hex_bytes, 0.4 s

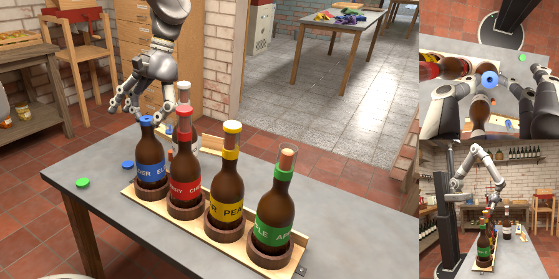R -156 361 701, -22 94 -28, -88 -7 47, 30, tips 0 -27 174, 30 95 176, 0 26 177, -30 97 176. Camera 612, 2 52 85, 100 -3 0

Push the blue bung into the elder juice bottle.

82D80578C800800800BDE8006ED853800800800800995893800800800
